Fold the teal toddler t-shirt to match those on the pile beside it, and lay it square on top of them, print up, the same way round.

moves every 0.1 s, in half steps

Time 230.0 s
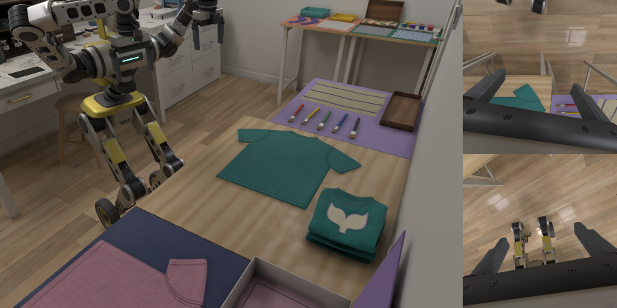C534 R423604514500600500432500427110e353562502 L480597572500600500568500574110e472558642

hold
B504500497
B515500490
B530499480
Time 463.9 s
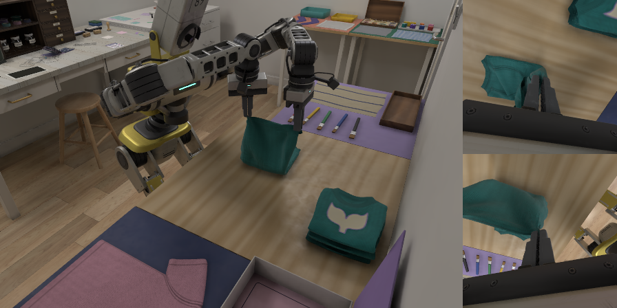C534 R515624481504599513401505491002e455579433 L551626463503600491456494411006e548577541

R472500447505482503500 L474500447496502501500
R472506447503482503500 L474504447496502501500
R474512449503482505500 L474510447496502499500
R474516449505482505500e469520473 L474514449
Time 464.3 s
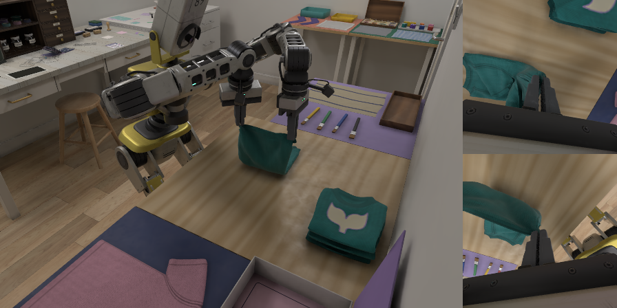C534 R509625469499598517403503478002e448584425 L546627452503599489455491411006e544578531

R472520449505482503500e469520475 L476520450498502500500
R474524451505484503500 L476524452496502499500
R475530454503488503500 L477528454496502499500
R477534456502494502500 L479530455496502499500
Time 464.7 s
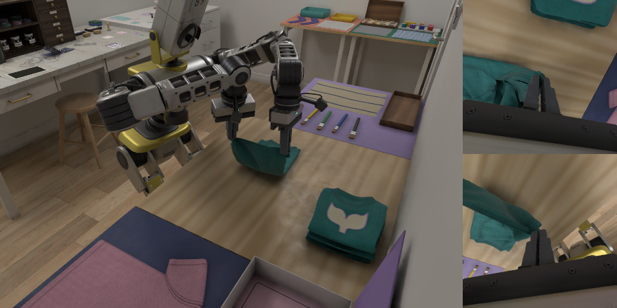C534 R503631458496598521405503468002e441590420 L540632441503599487453490412006e538582522

R476536458 L479534457
R478538460500498500500 L478536459498502500500
R479540463 L480540461496502499500
R479542463 L481542463496502499500
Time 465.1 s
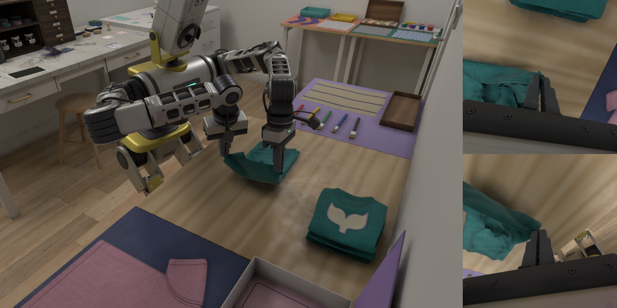C534 R498640450495598521406503467002e434596415 L536641432503599485452488413006e533588514

R481544465 L483542466
R480546467e472518490 L482544468498502502500
R482548468 L484548470496504501500
R482548470 L486548470
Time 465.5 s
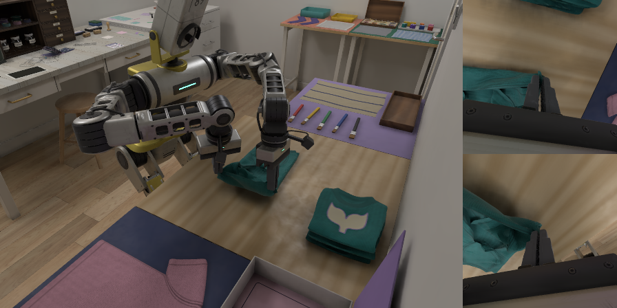C534 R494650442495598521406502467002e427601413 L532651425502598483450486414006e529595508

R483546474 L485546472498502500500
R485544476 L487544477496502499500
R488540479 L490540481
R489534483 L493534484
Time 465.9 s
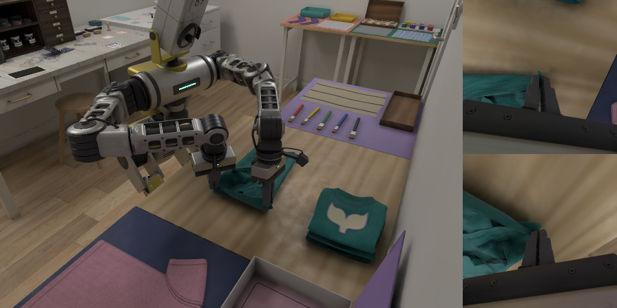C534 R491659438495598521406502467002e423606412 L530660421502598481450485415006e525602503

R490526488 L493526486
R494522490 L494520490498502500500
R497514493 L497514493
R499508496 L499510496
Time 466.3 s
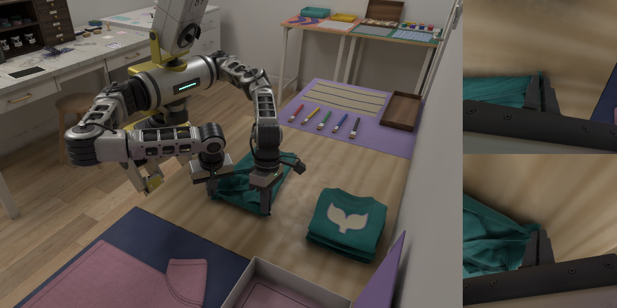C534 R490664436495598521406502467002e421608411 L528664418502598480449484415006e522606501

hold
hold
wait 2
R500500500500500500528
hold
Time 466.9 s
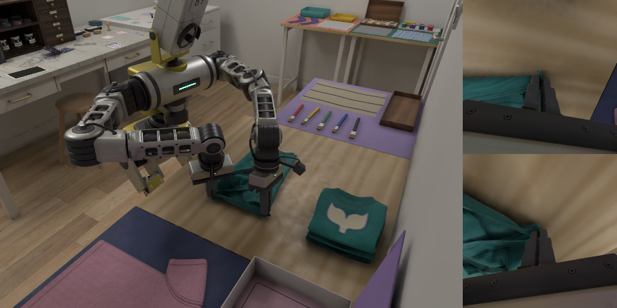C534 R489664435495598521406502467019e421608411 L528665418502598480449484415006e521607501

hold
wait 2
R498498500
R498496500
R496494499500500498500
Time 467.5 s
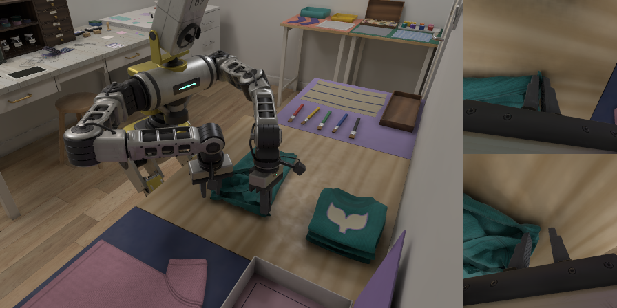C534 R489664435495598521406502467030e421608411 L528665418502598480449484415006e521607501

R497490497501498496500
R495486497504494491500
R495484497510488484500
R495482495513486478500
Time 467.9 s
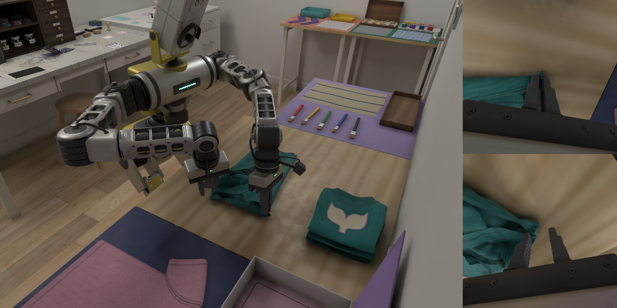C534 R488661435501597524408511462030e416609411 L528665418502598480449484415006e521607501

R497480493513484476500
R503478495513482476500
R510478494513484476500
R514482493513484476500
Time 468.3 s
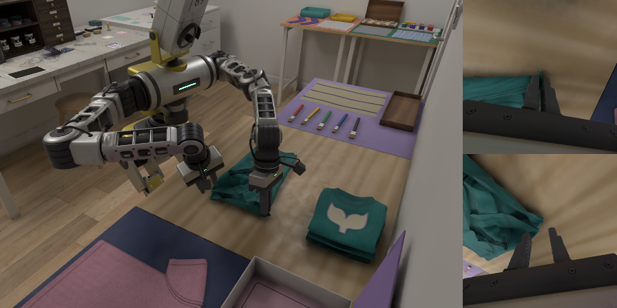C534 R489656433515593535417531454030e408611411 L528665418502598480449484415006e521607501

R518484494514484474500
R520486494514484474500e487506501
R521488496513482476500
R523492499513484476500
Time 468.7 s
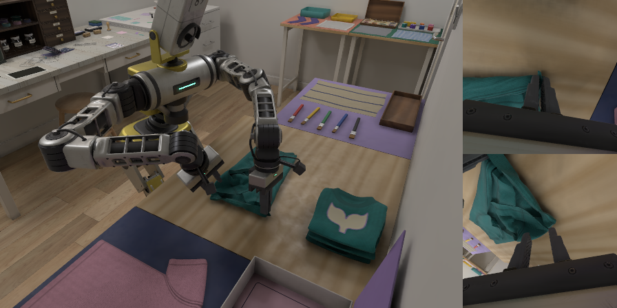C534 R493653432527584547432551448030e406613411 L528664418503598480449484415006e521606501

R524496503514484474500
R522500505512484474500
R521502507511484476500
R523506509513484476500
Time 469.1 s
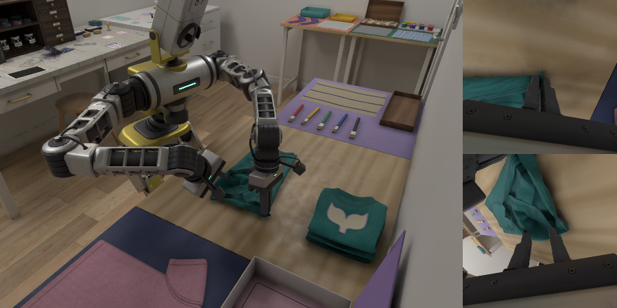C534 R498652433536573558450567446030e407617411 L528665418502598480449484415006e521607501

R522508513513482476500
R518508512513484478500
R516506510510488482500
R514506509507492487500
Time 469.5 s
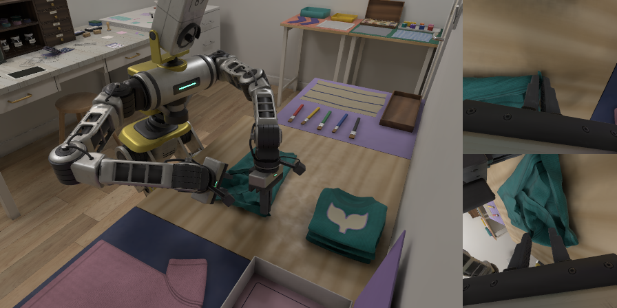C534 R502654436539561569468579448030e410622411 L528665418503598480449484415006e521607501

R511506506
R507504504500500498500
R503502503
hold
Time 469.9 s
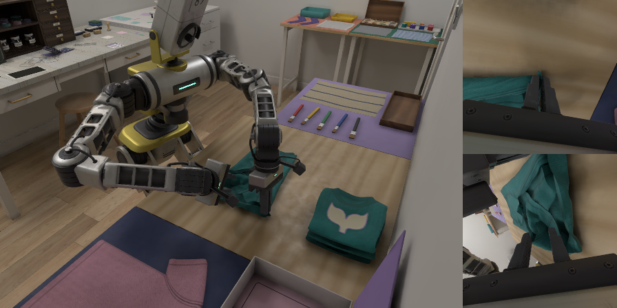C534 R504655437540559570471581449030e411623411 L528665418502598480449484415006e521607501

hold
hold
R502502502500500502497
R505504505498502502500 L502502498498500498500
R509506508495504503497
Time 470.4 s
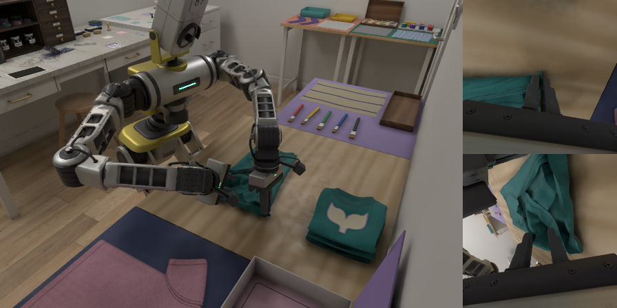C534 R504655437540559570471580448027e411623411 L528665418503598480449484415006e522606501

R512508513493508505500 L505502497498500498500
R515510516493510505497 L507502497499498496500
R514512513492510507500 L505502497497498495500
R514516513492510507497e509486498 L505502497497500495500
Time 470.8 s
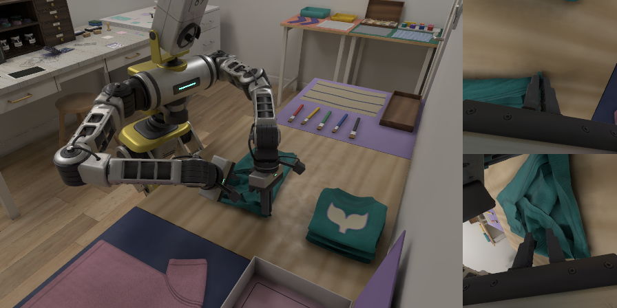C534 R507657440542565563464576446021e412622411 L529665418506598479449485415006e522606501

R514518513490510506500e504488499 L507502497499500496500
R512518511490510506497e506494499 L507502497499500496500
R510520508492510507500 L505502497497500495500
R509520506493510505497 L505502497
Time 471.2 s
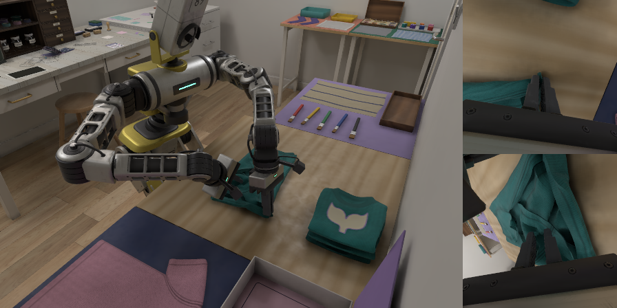C534 R510662443543571556456570444015e414620411 L530665417509597477449485415006e522605502

R509516506493508505500 L505500497498500498500
R505512505495506503497 L503502497498500498500
R503508503498504502500
R500504500498502502497
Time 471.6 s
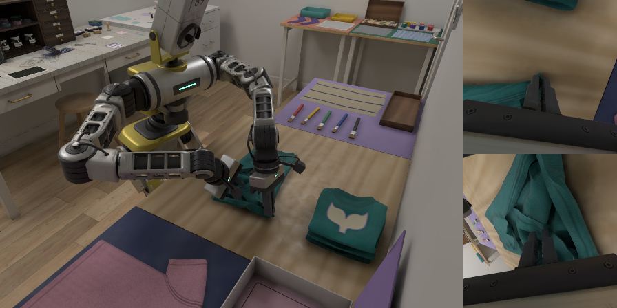C534 R511664444544574551451567444008e415620411 L531665417510597476449485416006e522605502

R500502500 L502500500
R500500500500500500506
hold
L500500500500500498500
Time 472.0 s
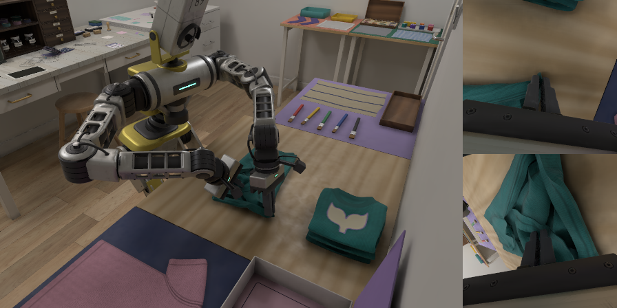C534 R511665444544574550451567444004e415620411 L531665417510597476449485416006e523605502

hold
hold
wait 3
R500502500
hold
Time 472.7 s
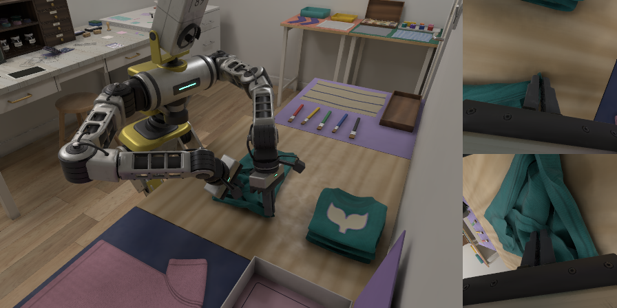C534 R511665444544574550451567444004e415620411 L531665417511597477448485416006e522605502

hold
hold
hold
hold
hold
R500502500
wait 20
R500502500
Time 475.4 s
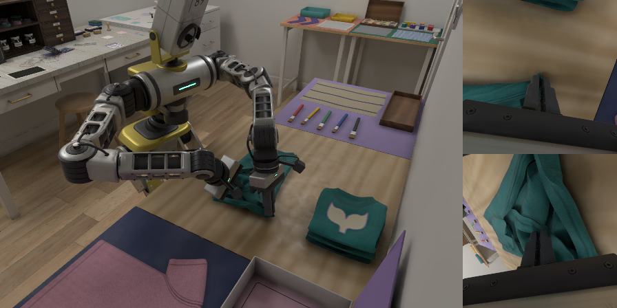C534 R511665444544574550451567444004e415620411 L531665417511597477448485416006e522605502

R500506500
hold
hold
R500502500
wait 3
R500504500
hold
hold
R500502500 L500502498
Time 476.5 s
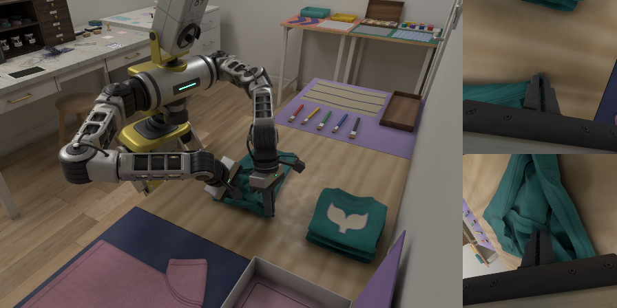C534 R511666444544574550451567444003e415620411 L531665417511597477448485416006e522605502

hold
R496502499500502502500
R492502500500506502500
R488502499500508502500
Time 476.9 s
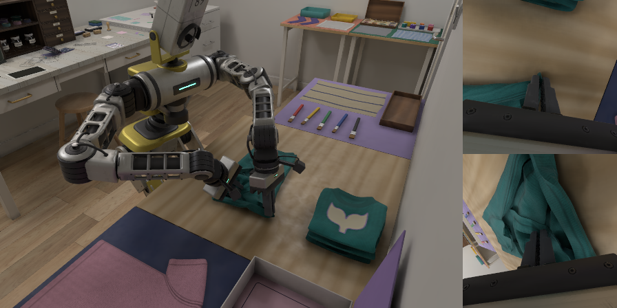C534 R510666444544575550450567445003e414620411 L531665417511597477449485416006e522605501

R486502499498510502500
R484502501498510502500
R482500500497512503500
R482502500497512503500
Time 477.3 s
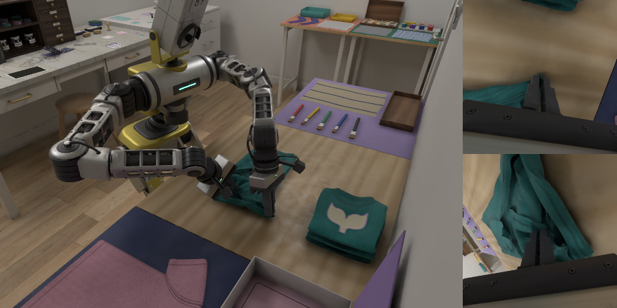C534 R507666444547576544444565448004e409619411 L531665417511597477448485416006e522605501

R484502501500510502500
R484500499500510502500
R482502500497512503500
R482502500497512503500
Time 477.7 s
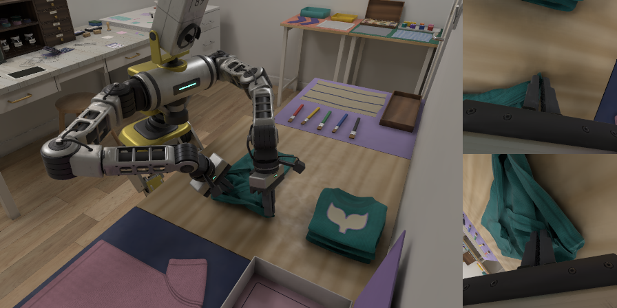C534 R503666444550578539439563452004e404618412 L531665417511597477448485416006e522605501

R484502501500510502500
R484502499500510502500
R482502500499512504500
R482502500499512504500
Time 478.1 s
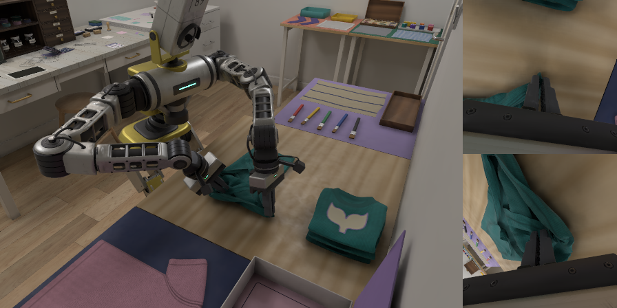C534 R499666444552579534434562458003e400617413 L531665417511597477448485416006e522605501

R484502501497510503500
R485502501498508502500
R490502500500504502500
R494504499500502502500
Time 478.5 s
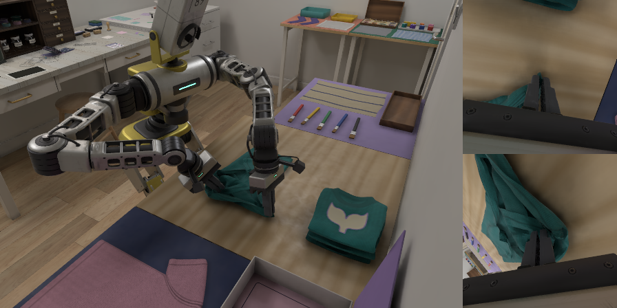C534 R496666444553580530431561461003e397617413 L531665417511597477448485416006e522605501

hold
hold
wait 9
R496502501502500502500
R491502502501498504500
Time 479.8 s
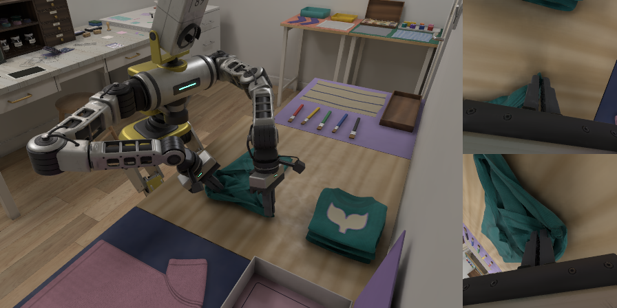C534 R496666444553580529430560462003e396616414 L531665417511597477448485416006e522605501

R487502503
R487502505500496502500
R485502505499494504500
R483502504499494504500
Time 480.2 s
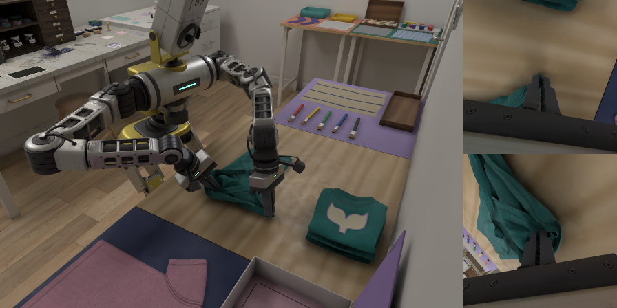C534 R492666445550581531430558459004e395616414 L531665417511597477448485416006e522605501

R483502504497494503500
R483500504498494502497
R483500504500492502500
R483500504499492504506
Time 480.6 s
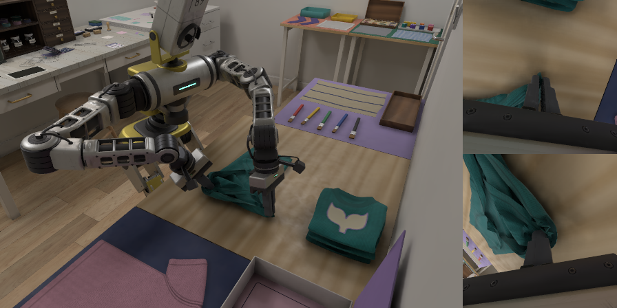C534 R488666446547582532431557455000e392616415 L531665417511597477449485416006e522605501

R485502505497494503500
R485500505498496502500
R483502504500494502500
R483502504500494502500
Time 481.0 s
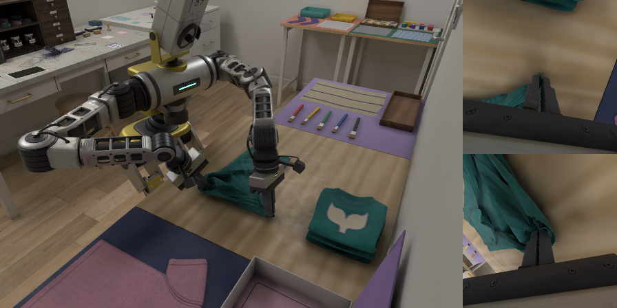C534 R485666447544583533432555451002e390616416 L531665417511597477448485416006e522605501

R483502504499494504500
R483502504497494503500
R485502505498494502500
R485502505500496502500
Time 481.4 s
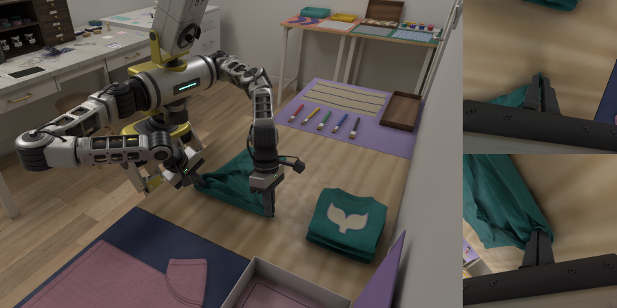C534 R482666448542584533434554448001e388616416 L531665417511597477448485416006e522605501

R489502504
R494502501500498502500
hold
hold
R500500500500500500533
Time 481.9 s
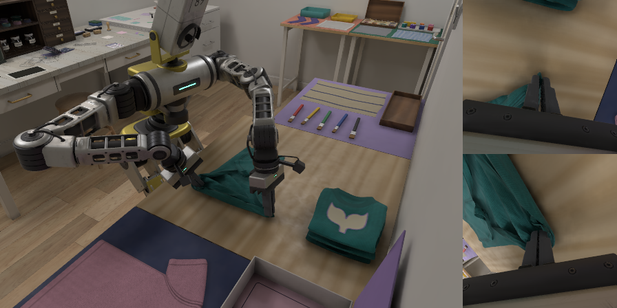C534 R480666448541585534434553447001e387616417 L531665417511597477448485416006e522605501

hold
R498498500
R491508496501502506500
R491506496501504506500
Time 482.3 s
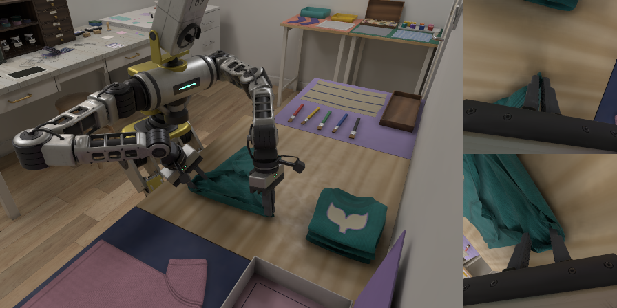C534 R481664448542584533434554447032e387615417 L531665417511597477448485416006e522605501

R491500494499512512500
R491494494499524516500
R491488494498530520500
R491482494497532522500
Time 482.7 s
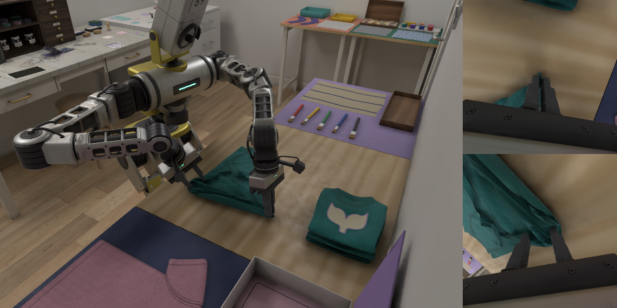C534 R478663447537589527421545458034e388614416 L531665417511597477448485416006e522605501

R495482495500532520500
R497482495500532520500
R497482495498532520500
R499482496498530520500
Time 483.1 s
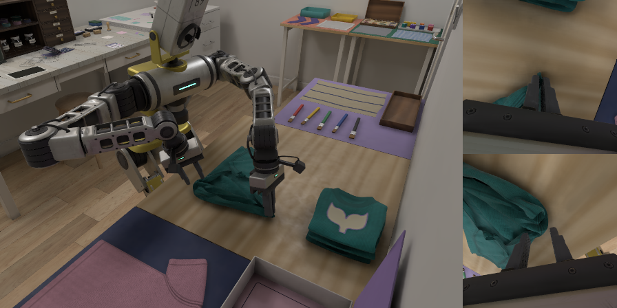C534 R477659446527595518407531479034e393612414 L531665417511597477449485416006e522605501

R498482498498532520500
R500480498497532522500
R500480498499532522500e541476492
R502482498500532520500e540472496
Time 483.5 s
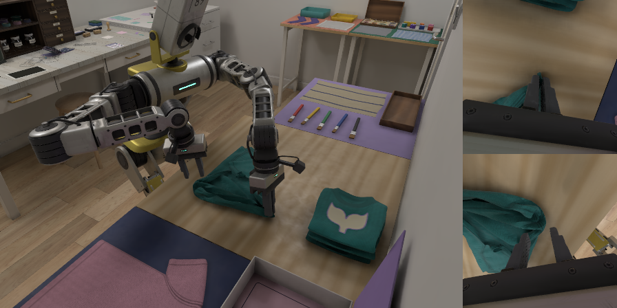C534 R477655445517598512401517499034e402607412 L531665417511597477448485416006e522605501

R500482500498530518500e537480498
R500482500498528518500e533486497
R502486500499522516500e529484498
R502490498499518512500
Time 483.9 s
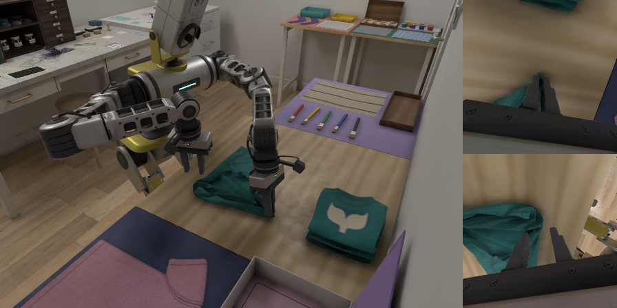C534 R477651445504600508403502523034e410603412 L531665417511597477448485416006e522605501

R500494498500512508500
R500496500499508504500
hold
hold
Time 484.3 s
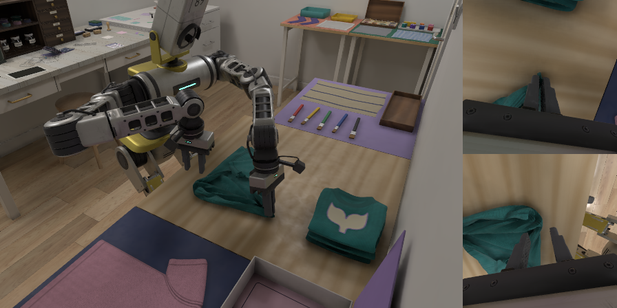C534 R478650445500600508405498530034e412602412 L531665417511597477448485416006e522605501

R500500500
hold
R500500500500500500505
R501502496 L498500502
R503506495 L498500502500500502500
